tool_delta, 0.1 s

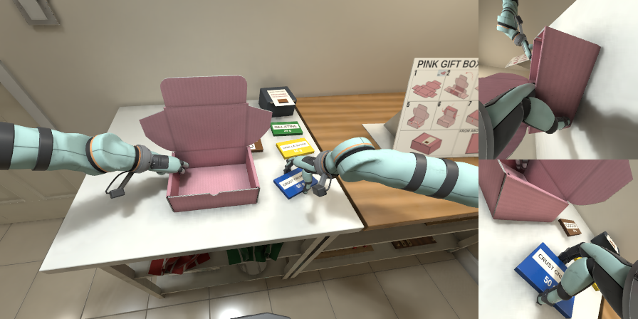R 176 453 335, 0 100 1, -50 -1 86, 65, tips 12 0 105, 17 78 106, 3 79 105. L -166 441 354, 2 87 50, -100 6 -6, 5, tips 13 -28 104, 18 -45 105, 4 -45 104. Base. Head -8 38. Camera 1324, 2 74 67, 100 -2 0

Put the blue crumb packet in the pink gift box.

R507503476500500504485t501521499i500488500m501494500 L499500501500499500495t501489496i499508497m500503499
